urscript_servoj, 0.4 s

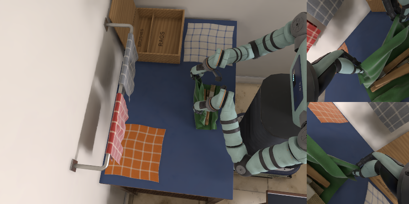R joints 32 15 -22 116 48 -124 77, 486 -117 92, -1 0 -100, 100 0 -1, 0, tips 13 37 104, 17 48 106, 3 36 104. L joints 44 21 -41 116 63 -133 108, 457 56 94, -6 0 -100, -100 -3 6, 0, tips 13 -36 106, 20 -43 106, 3 -37 105. Torso joints 235. Base. Camera 506 538 1364, 13 -37 -92, -99 -12 -9
servoj([0.5544, 0.2539, -0.3821, 2.0274, 0.8323, -2.1670, 1.3421]) # right
rq_move(255) # right
set_thumb([0.013, 0.037, 0.104]) # right
set_index([0.017, 0.048, 0.106]) # right
set_middle([0.003, 0.036, 0.104]) # right
servoj([0.7602, 0.3709, -0.7113, 2.0201, 1.0921, -2.3285, 1.8808]) # left
rq_move(255) # left
set_thumb([0.013, -0.036, 0.106]) # left
set_index([0.020, -0.043, 0.106]) # left
set_middle([0.003, -0.037, 0.105]) # left
set_torso([0.235])
set_base([0.000, 0.000, 0.0000])

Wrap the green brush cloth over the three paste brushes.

servoj([0.6223, 0.2236, -0.3353, 1.8841, 0.9118, -2.2051, 1.3235]) # right
set_thumb([0.015, 0.054, 0.097]) # right
set_index([0.017, 0.036, 0.101]) # right
set_middle([0.004, 0.034, 0.102]) # right
servoj([0.8405, 0.3894, -0.6573, 1.8317, 1.1407, -2.1769, 1.7034]) # left
rq_move(253) # left
set_thumb([0.014, -0.057, 0.097]) # left
set_index([0.016, -0.028, 0.099]) # left
set_middle([0.004, -0.033, 0.102]) # left
set_base([0.000, 0.000, -0.0001])
